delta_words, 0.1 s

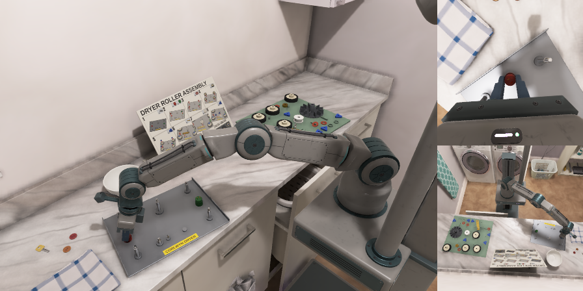R -324 784 617, -28 96 -1, -6 -1 100, 23. Base. Camera 821, -2 59 81, 100 4 0

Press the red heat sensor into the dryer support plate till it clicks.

R up 4 tipaway 0 close 23 B500500500
